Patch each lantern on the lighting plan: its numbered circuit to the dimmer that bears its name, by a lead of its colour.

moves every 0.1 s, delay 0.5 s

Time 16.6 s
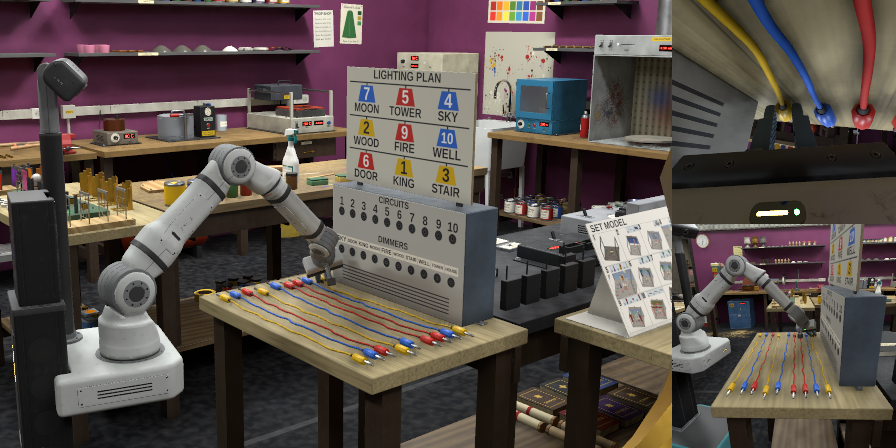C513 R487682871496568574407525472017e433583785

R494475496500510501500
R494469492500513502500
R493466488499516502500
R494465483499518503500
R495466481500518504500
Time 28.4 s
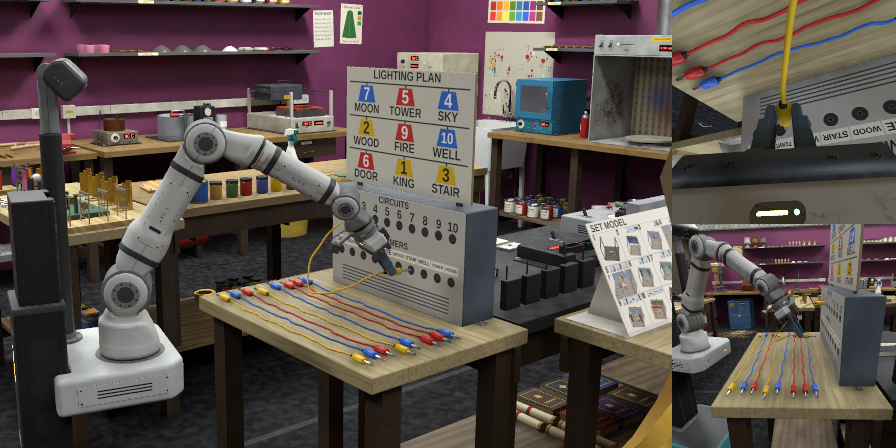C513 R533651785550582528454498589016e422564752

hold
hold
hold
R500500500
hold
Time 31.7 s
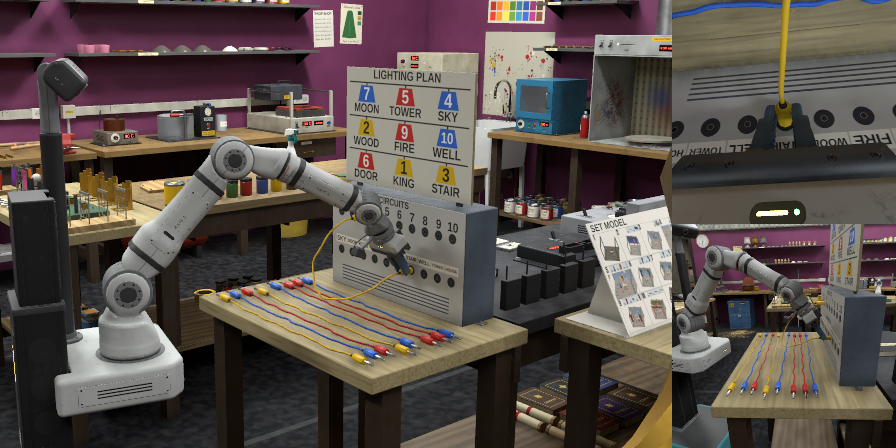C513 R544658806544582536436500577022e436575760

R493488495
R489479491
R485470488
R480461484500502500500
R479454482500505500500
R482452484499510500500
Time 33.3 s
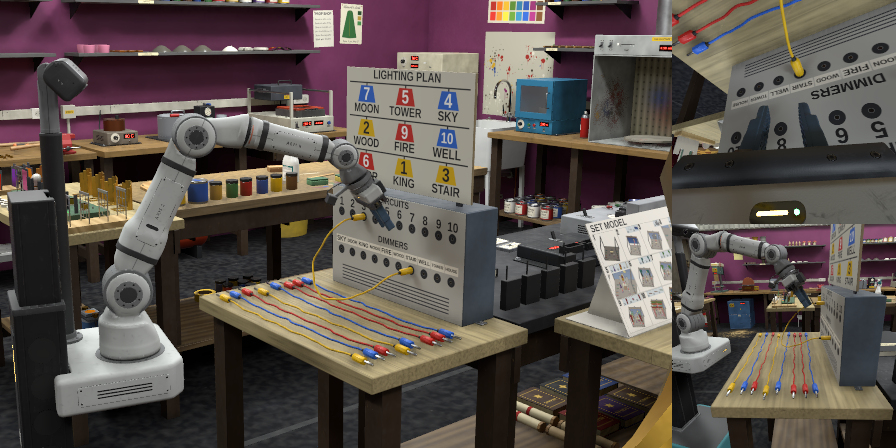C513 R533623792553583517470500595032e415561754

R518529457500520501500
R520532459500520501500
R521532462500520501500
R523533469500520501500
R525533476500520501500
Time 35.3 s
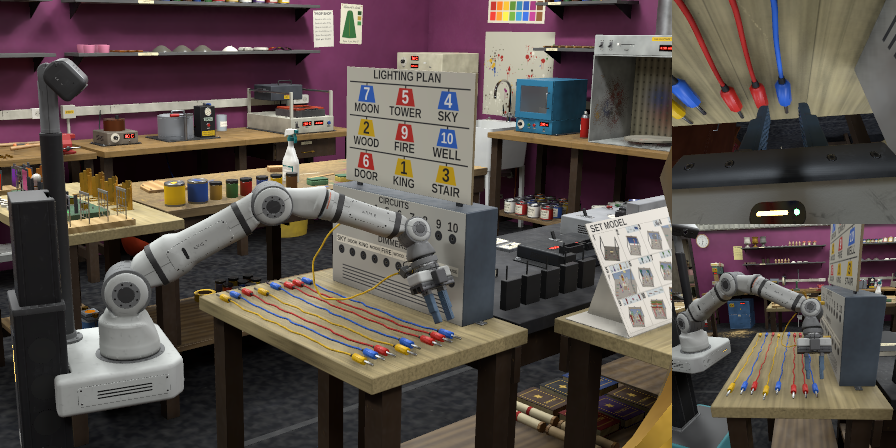C513 R567675755532587462576500565032e460603759

R502516499500499500500
R502516499
R501512499
hold
R500501500
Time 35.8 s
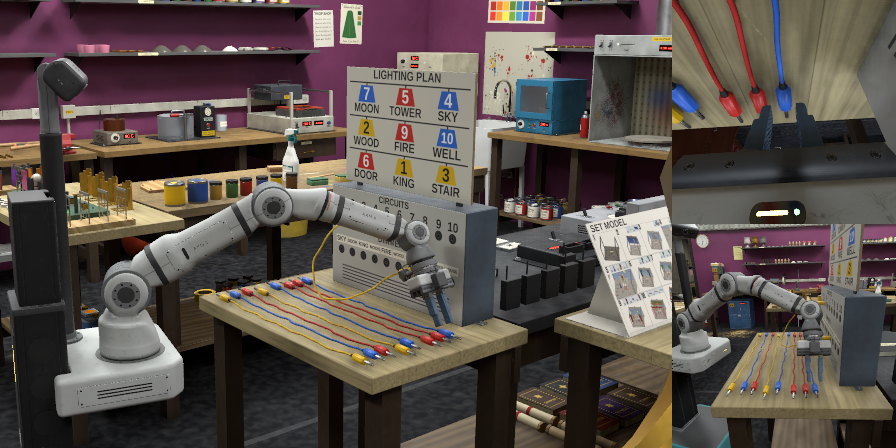C513 R567678755533587462576500565026e461604759

hold
R500500500500499500474
hold
hold
hold
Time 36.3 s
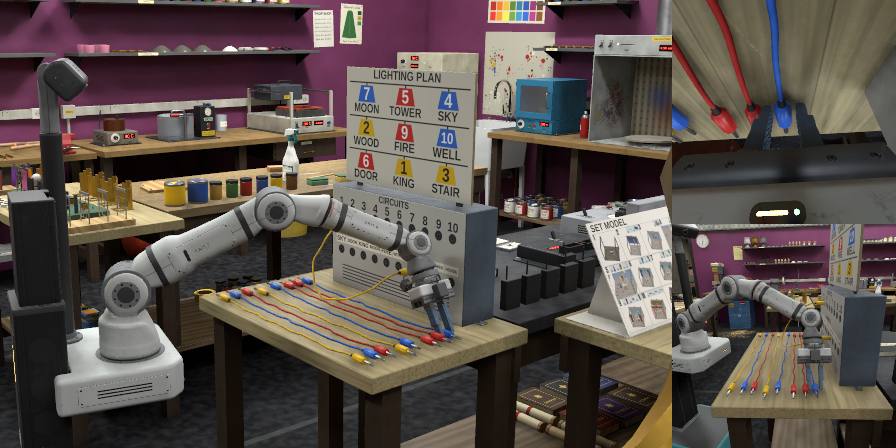C513 R568683755533587462575500566026e462606759

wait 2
R500496500500499500500
R500490500500497500500
R499482499500494499500
R497475499500490500500
R494468499500486500500
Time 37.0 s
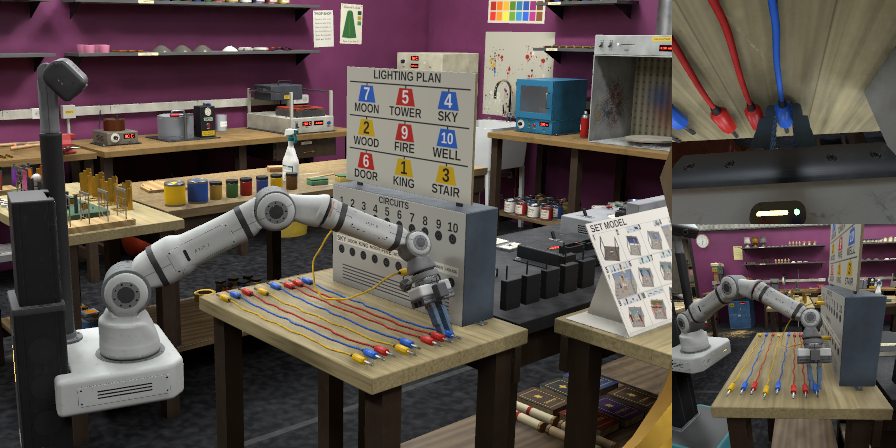C513 R568683755533587463575500567016e462606759

R490465499500483500500
R487465499500482500500
R485466499501481500500
R484467500500481500500
R482467502500481500500
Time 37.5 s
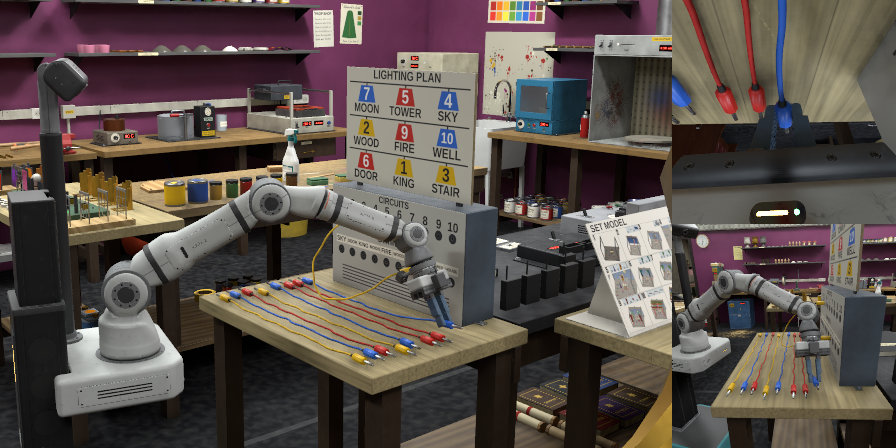C513 R567674754538586468565500576016e457597757

R480467506500481500500
R478467510500480500500
R476467513500480500500
R474467517500480501500
R473467520500481501500
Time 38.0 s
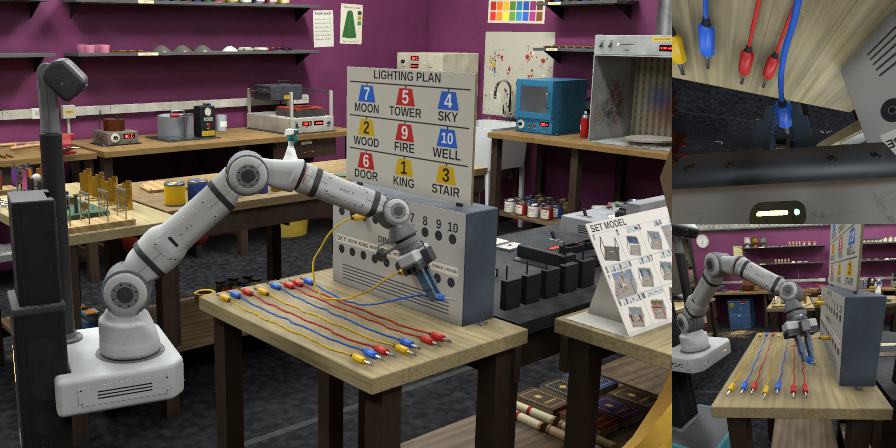C513 R559656754547586482536500593016e444580752

R472467524500481500500
R471468526500480500500
R471469528500480501500
R474471530500480501500
R477475532500480500500
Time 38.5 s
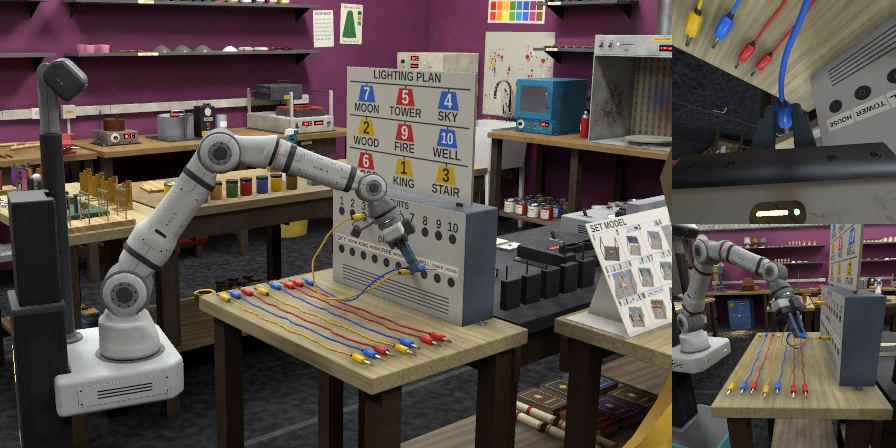C513 R548641760550586498505500600016e431569749

R483483535501480500500
R491493540501481500500
R502504540500483500500
R510513536500485500500
R512515526500488500500
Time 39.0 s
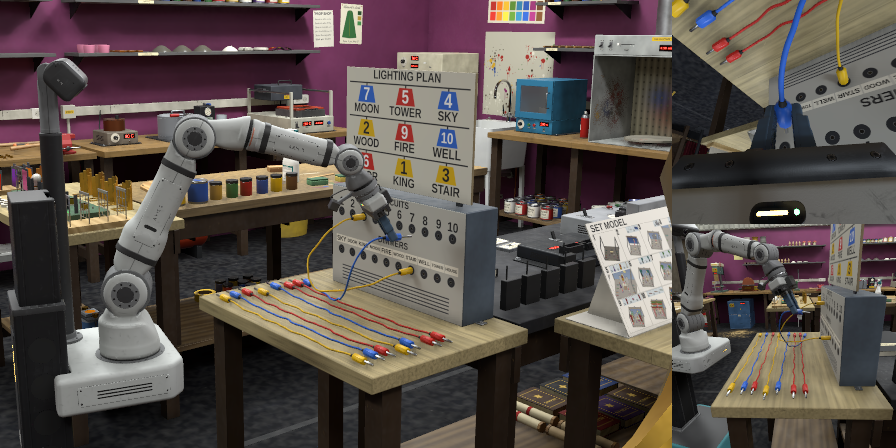C513 R532625776548586516467501594016e415560749

R511513516500491500500
R507507508500495500500
R504503503
hold
hold
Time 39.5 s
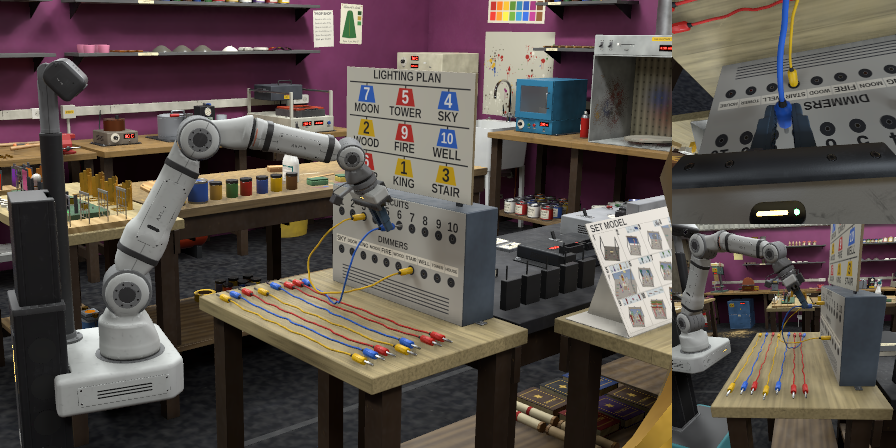C513 R533627794541587529441500581016e420563754

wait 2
R503500503500499500500
R506501507
R508502510500499501500
R508502510
R508500508
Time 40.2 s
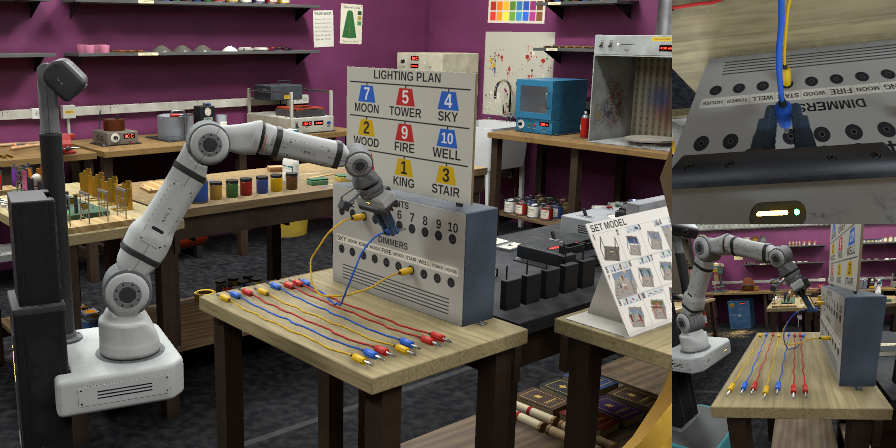C513 R535629796539586531438500578016e423565755

R509500507
R510500508
R511500509
R513500510
R514500510
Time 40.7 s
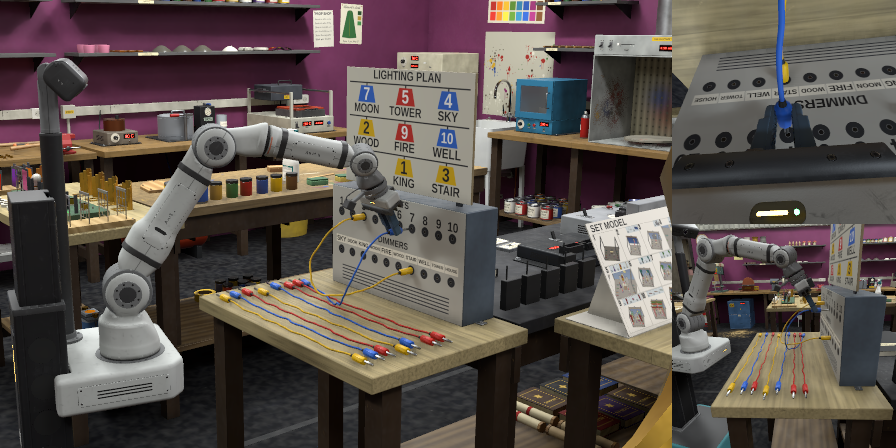C513 R538629800538587532437500577016e428568757

R515500512
R518501514500500499500
R516500512
R509500507
R504500502
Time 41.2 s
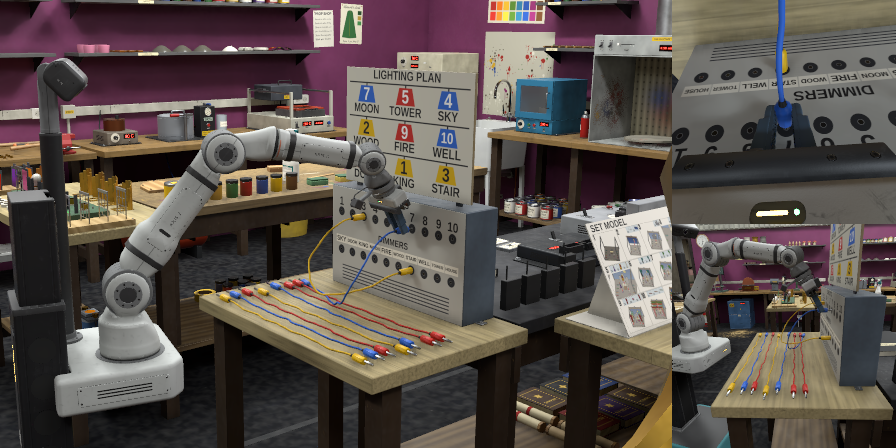C513 R543629804538587531436500577017e433573760

R499499498
R497499498
hold
hold
R498499498500500500510
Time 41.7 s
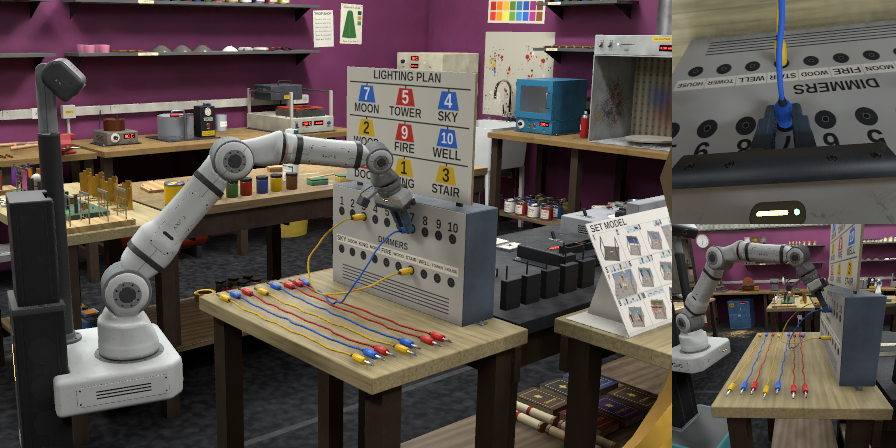C513 R545629807536588530436500577016e436575761

hold
hold
hold
hold
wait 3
R499499499
